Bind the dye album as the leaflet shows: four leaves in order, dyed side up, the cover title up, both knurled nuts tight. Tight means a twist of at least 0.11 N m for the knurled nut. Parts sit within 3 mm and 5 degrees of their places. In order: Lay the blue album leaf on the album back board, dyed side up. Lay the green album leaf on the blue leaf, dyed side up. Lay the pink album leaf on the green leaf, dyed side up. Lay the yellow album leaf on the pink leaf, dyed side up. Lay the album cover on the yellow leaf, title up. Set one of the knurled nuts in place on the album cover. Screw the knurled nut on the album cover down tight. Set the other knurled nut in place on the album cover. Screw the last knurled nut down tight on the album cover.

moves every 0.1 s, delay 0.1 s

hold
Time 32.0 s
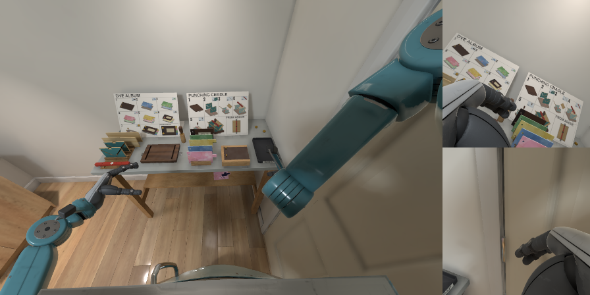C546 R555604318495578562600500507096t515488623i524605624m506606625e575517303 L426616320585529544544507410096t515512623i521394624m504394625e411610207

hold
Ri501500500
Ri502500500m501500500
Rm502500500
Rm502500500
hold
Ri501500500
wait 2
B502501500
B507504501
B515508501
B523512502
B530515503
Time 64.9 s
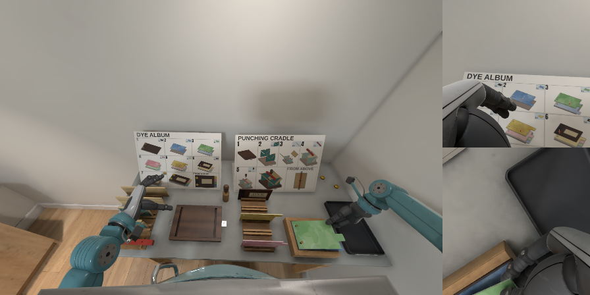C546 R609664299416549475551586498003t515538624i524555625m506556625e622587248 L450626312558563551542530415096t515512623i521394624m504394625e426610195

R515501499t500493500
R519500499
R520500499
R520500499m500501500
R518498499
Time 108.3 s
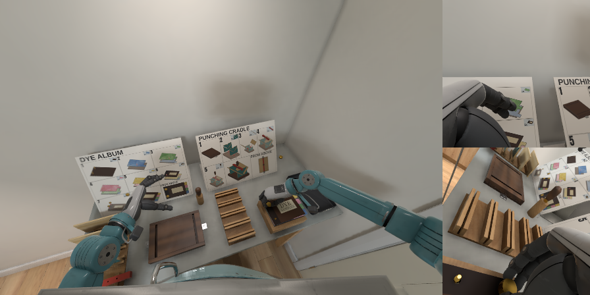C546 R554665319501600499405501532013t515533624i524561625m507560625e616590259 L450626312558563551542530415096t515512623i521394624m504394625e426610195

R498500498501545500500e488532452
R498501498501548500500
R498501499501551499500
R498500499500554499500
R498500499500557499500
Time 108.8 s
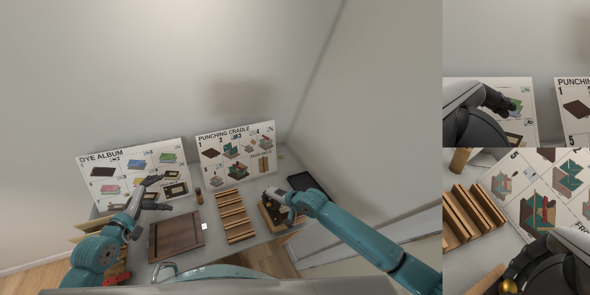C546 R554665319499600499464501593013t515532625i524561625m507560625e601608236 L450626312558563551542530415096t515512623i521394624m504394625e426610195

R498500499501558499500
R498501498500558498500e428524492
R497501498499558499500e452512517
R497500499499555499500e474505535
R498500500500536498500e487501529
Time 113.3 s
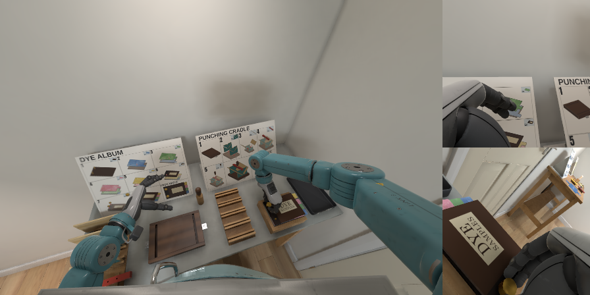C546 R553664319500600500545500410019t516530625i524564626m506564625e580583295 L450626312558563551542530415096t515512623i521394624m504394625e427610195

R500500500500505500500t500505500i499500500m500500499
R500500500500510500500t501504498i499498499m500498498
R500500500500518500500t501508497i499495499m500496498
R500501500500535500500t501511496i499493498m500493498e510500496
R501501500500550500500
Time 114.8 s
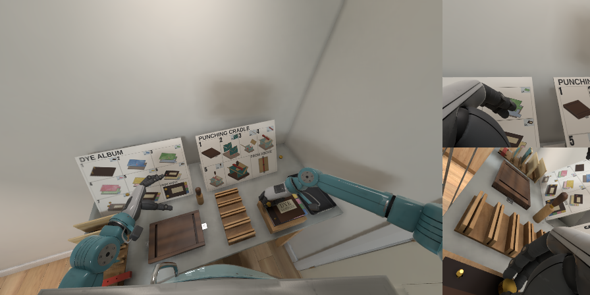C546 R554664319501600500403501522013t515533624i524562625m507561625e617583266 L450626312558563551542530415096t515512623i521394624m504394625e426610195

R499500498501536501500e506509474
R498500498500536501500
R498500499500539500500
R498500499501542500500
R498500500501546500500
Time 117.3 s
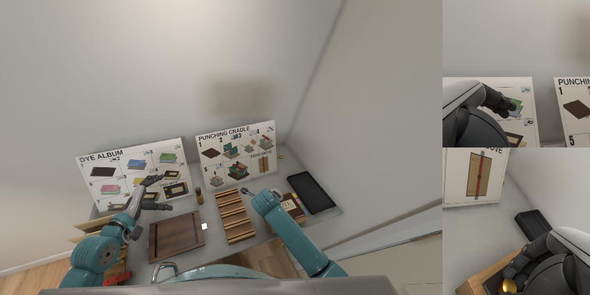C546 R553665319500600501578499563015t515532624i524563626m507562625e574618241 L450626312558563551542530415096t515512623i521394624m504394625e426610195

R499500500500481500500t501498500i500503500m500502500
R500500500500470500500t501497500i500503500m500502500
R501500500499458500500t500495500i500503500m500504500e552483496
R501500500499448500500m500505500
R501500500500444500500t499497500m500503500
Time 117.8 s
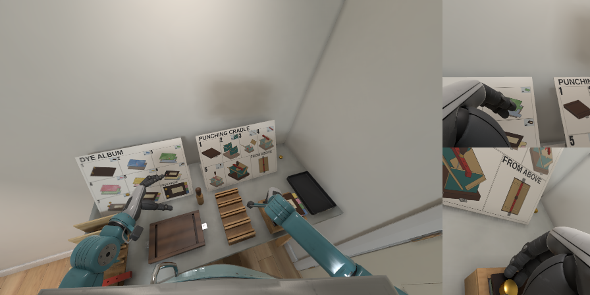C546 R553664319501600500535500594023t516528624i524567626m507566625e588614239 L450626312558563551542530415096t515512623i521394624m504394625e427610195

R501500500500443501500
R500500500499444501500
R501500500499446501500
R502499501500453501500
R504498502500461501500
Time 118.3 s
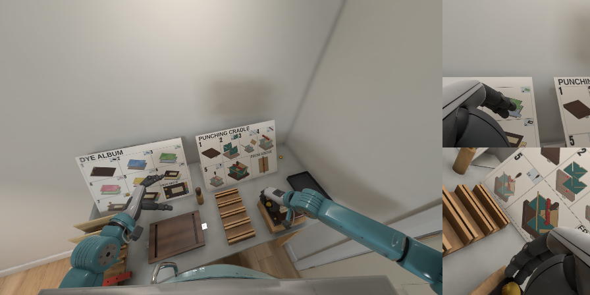C546 R553665318501600500433500574027t515526624i524567626m507569626e617590254 L450626312558563551542530415096t515512623i521394624m504394625e426610195

R503499501499465501500e507472534
R502500501499466500500
R501500502500466500500
R499499501500465501500
R499499501500460500500
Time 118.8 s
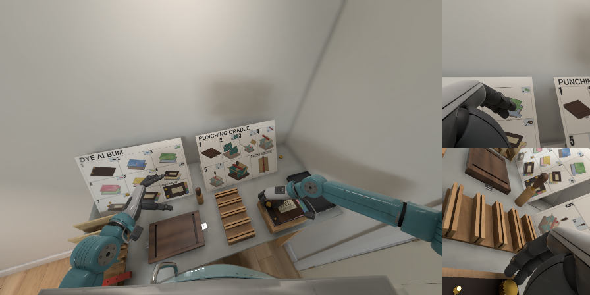C546 R554665318501600501403501526027t515526624i524567626m507569626e618583265 L450626312558563551542530415096t515512623i521394624m504394625e427610195

R499499501500451500500
R499500501499445500500
R499500501499443500500
R499500501500443499500e459498537
R500499500500443499500
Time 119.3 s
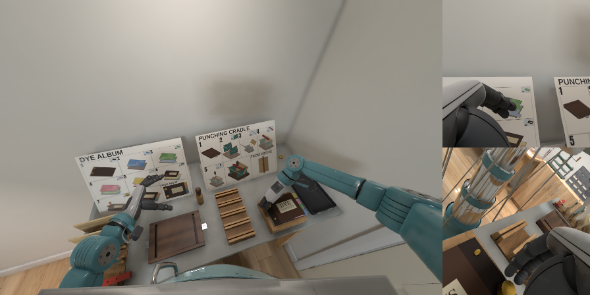C546 R553664319499600500422499438027t515526624i524567626m507569626e603586280 L450626312558563551542530415096t515512623i521394624m504394625e427610195

R500499501500442498500
R500500501500442498500e462493524
R500500501501443498500
R501500500501443499500
R500500500500453499500e484493509
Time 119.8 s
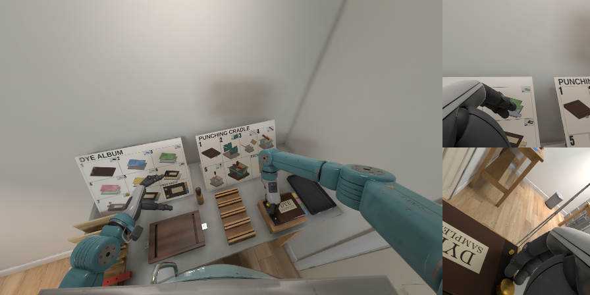C546 R553664319499600501515501401027t515526624i524567626m507569626e584583294 L450626312558563551542530415096t515512623i521394624m504394625e427610195

R500500501500475499500
hold
hold
hold
R500501500500501499500t500505500i500494500m500494500
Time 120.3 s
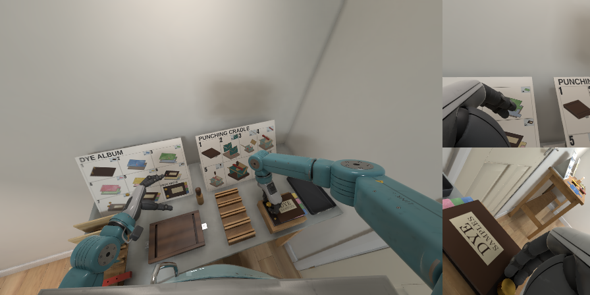C546 R553664319500600500546500411027t515526624i524567626m507569626e580581296 L450626312558563551542530415096t515512623i521394624m504394625e426610195

hold
R501501500500502500500t500505500i500494500m500494500
R501500500500502500500t500504500i500498500m500494500
R500500500500503500500t500501500m500494500
R500500500500505500500i499497499m500499499
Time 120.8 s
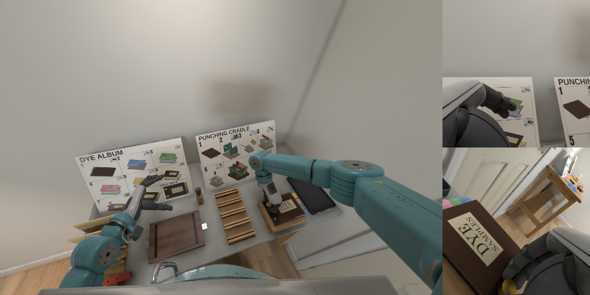C546 R553664319500600500543500410016t515531625i524562626m507561626e580582296 L450626312558563551542530415096t515512623i521394624m504394625e426610195

R500500500500511500500t500505498i499495498m500498498
R500500500500519500500t501510497i499494498m500496497
R500500500500534500500t501510497
R500500500500549500500
R500500500501557500500e531503485
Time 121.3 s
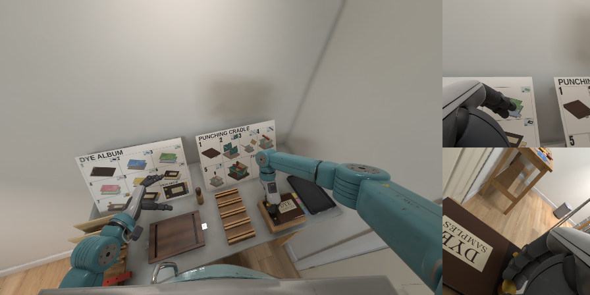C546 R553665319501600500504500400014t514532624i524561625m507561625e582583294 L450626312558563551542530415096t515512623i521394624m504394625e427610195

R501500499501559500500t502510497i499494498m499495498
R501500499500559501500t502511497
R501500499500558501500t503511497
R501500499501558501500e543498465
R500500499501557500500
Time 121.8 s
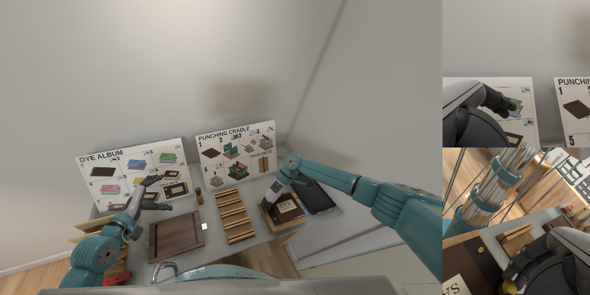C546 R553665319501600500414501449013t514532624i525560625m506560625e601585282 L450626312558563551542530415096t515512623i521394624m504394625e426610195

R500500499500552501500
R500500499501547501500
R500501498501543500500
R499500497501539500500e514499478
R498500497501537501500e507513471
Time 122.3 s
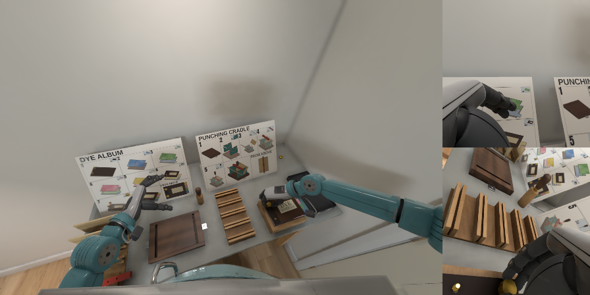C546 R554665319502600500407502536013t514532624i525560625m506560625e617582267 L450626312558563551542530415096t515512623i521394624m504394625e426610195

R498500498501537501500e498526463
R498500498501539500500
R498500499501542500500
R498500499501546500500
R498500499501552499500
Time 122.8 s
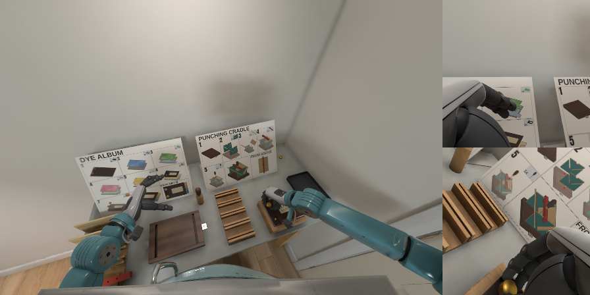C546 R553665318500600499463501593013t514532624i525560625m506560625e613598246 L450626312558563551542530415096t515512623i521394624m504394625e426610195

R498500499501557499500
R498500499501559499500
R498500499501560499500
R498500499501560498500e427526503
R498500499500548498500e446514513
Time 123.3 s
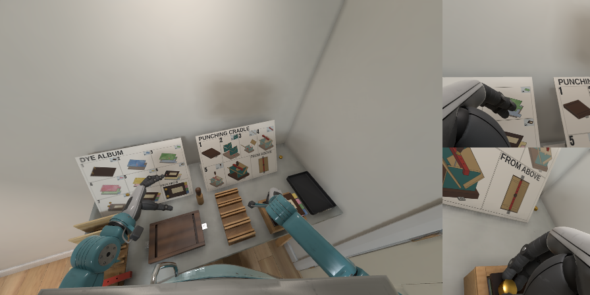C546 R554665318499600500555500584013t514532624i525560625m506560625e587615237 L450626312558563551542530415096t515512623i521394624m504394625e426610195

R498499499500525499500
R498499499
Rt504510497i498493498
hold
Rt502505499i499496499m500497499
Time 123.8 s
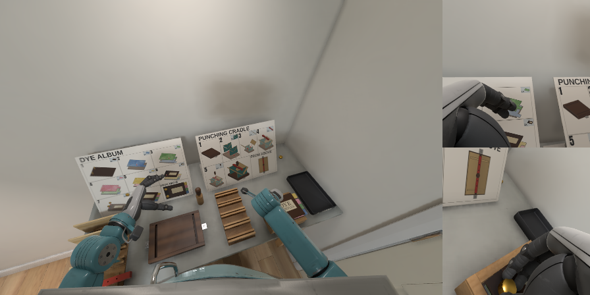C546 R553665318500600501579500561013t515533624i525561625m506560625e573618240 L450626312558563551542530415096t515512623i521394624m504394625e426610195

Rt499500500i500499500m500499500
R499500500500497499500t499499500i500501500m500501500
R498500500499493499500t499498500m500502500
R499500500499487500500t500498500i500502500m500502500
R500500500500477500500t500497500i500502500m500502500
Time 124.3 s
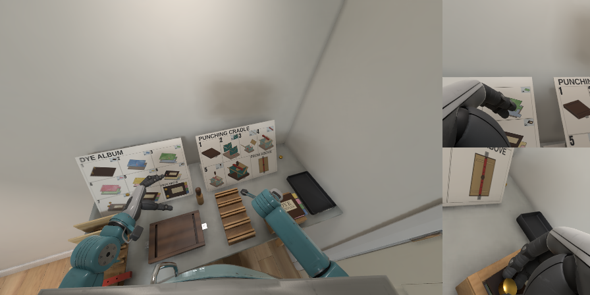C546 R553665318501600500575499567017t515531624i525563626m506563626e574618240 L450626312558563551542530415096t515512623i521394624m504394625e426610195

R500500500500465500500t500497500i500504499m500504499e543489494
R500500500500454500500
R501500500499446501500i500502500
R501500500499443501500t500499500i500501500e564462514
R501499500500443501500t500498500
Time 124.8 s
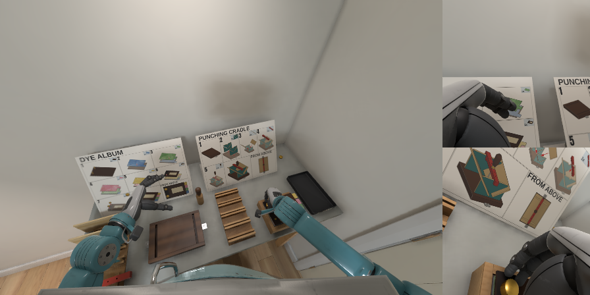C546 R553665318501600500507500600024t514528624i525567625m506567625e597610239 L450626312558563551542530415096t515512623i521394624m504394625e426610195

R500499500499444501500i499500500
R501499500499448501500m500501501
R502499501500456501500
R503499502500463501500
R502499502499465501500
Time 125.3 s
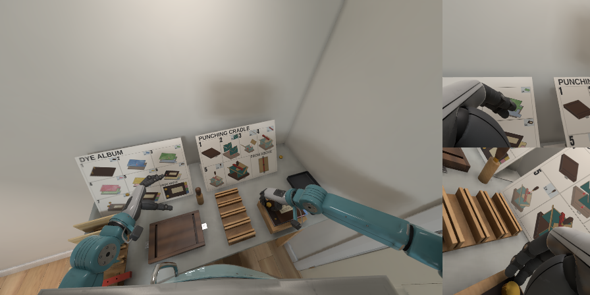C546 R553665317501600500424501566027t514526624i524567625m506568626e618589255 L450626312558563551542531415096t515512623i521394624m504394625e427610195

R502499502499464500500
R500499502500463500500
R499499502500462501500
R499499501499455501500
R499500501499447500500e470504534
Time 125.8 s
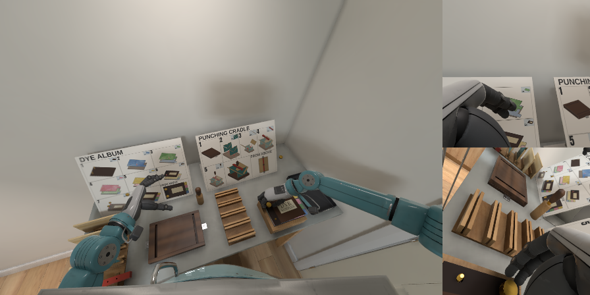C546 R554665318501600500400501503027t514526624i524567625m506568626e615584268 L450626312558563551542530415096t515512623i521394624m504394625e427610195

R499500501500443500500
R499499501500443500500
R499499500499443499500
R500500501500442498500
R500500501500442498500e460493527
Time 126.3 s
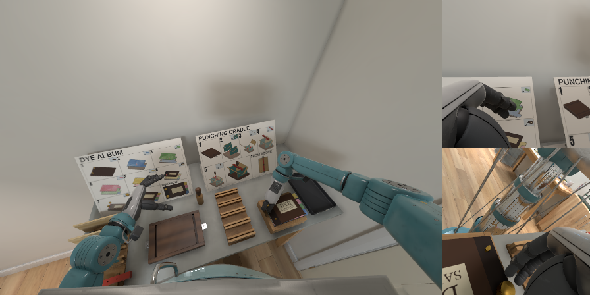C546 R553665318499600500455500411027t514526624i524567625m506568626e592585288 L450626312558563551542530415096t515512623i521394624m504394625e427610195

R500500500500443499500
R500500501500443499500e472491517
R500500500500446499500
R500500500500466498500
R500500500500487499500
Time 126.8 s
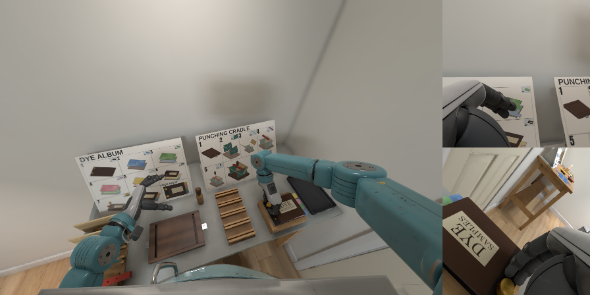C546 R553664318500600500544500410027t514526624i524567625m506568626e580582296 L450626312558563551542530415096t515512623i521394624m504394625e427610195

hold
hold
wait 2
R501501501501501500500t501504500i500496500m500494499
R501501502501502500500
R501500501501502500500i500496500m500495500
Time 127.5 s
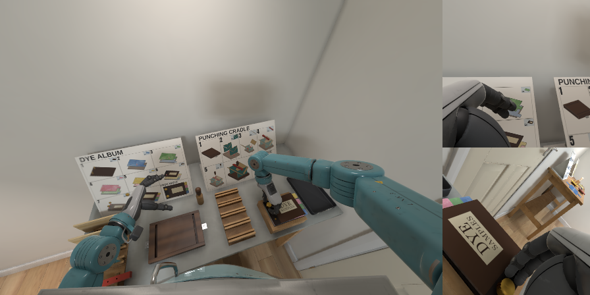C546 R553665319500600500545500411023t515528624i524566625m506565625e580582296 L450626312558563551542530415096t515512623i521394624m504394625e427610195

R500500500500502500500t500503500i500496500m500496500
R500500500500503500500i500495500m500496500
R500500501500505500500t500503501i500497500m500501500
R500500501500511500500t500501500i500499500m500499500
R500500500500519500500t501505499i499498499m500497499
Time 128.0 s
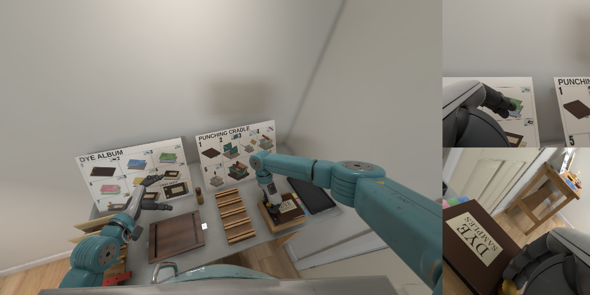C546 R553665319500600501540501408016t515531624i524562626m506562626e580582296 L450626312558563551542530415096t515512623i521394624m504394625e426610195

R500501500500534500500t501508497i499495498m500494497
R500501500500549500500t501506498i499496498m500495498e520503489
R500500500501557501500t501507498i499495499m500495499
R501500500501559501500i499495499
R501500500500559501500t501508498i499494499e542502473
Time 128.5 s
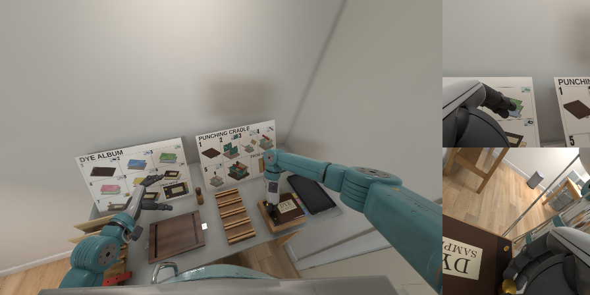C546 R553665319501600501472501404014t515532624i524561625m506560625e589584291 L450626312558563551542530415096t515512623i521394624m504394625e426610195

R501500500500558501500t501510497m500495498
R500500499500558501500t502511497i499494498
R501500499501557501500
R500500499501552501500e532492468
R500500499501547500500
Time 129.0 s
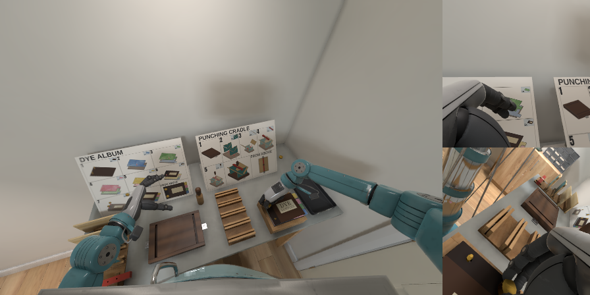C546 R554665319501600501401501489013t515532624i524560625m506560625e613583271 L450626312558563551542530415096t515512623i521394624m504394625e426610195

R500501498500543500500
R499500498500538501500e513501478
R499500498501535501500e507512474
R498500498501534501500
R498500498501537500500
